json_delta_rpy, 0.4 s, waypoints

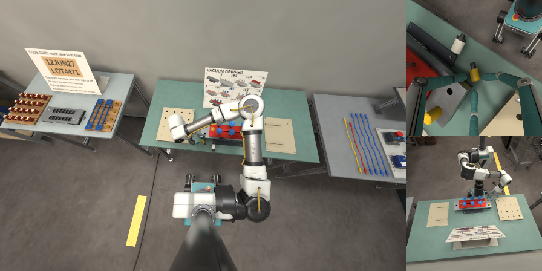R 419 25 58, 3 -41 -91, 7 91 -41, 34, tips 0 -24 200, 20 12 199, -21 12 199. Base. Camera 103 -2 955, 36 1 -93, 1 -100 0

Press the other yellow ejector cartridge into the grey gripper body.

{"arm": {"position": {"x": 1.4, "y": -3.6, "z": -10.0}, "rotation": {"roll": 0.1, "pitch": -0.1, "yaw": 0.1}, "grip": 0.19, "thumb": {"thumb_x": 0.0, "thumb_y": 0.1, "thumb_z": -0.3}, "index": {"index_x": 0.0, "index_y": 0.1, "index_z": -0.1}, "middle": {"middle_x": -0.1, "middle_y": 0.0, "middle_z": -0.1}}, "base": {"forward": 0.1, "left": 0.0, "turn_left": 0.0}}
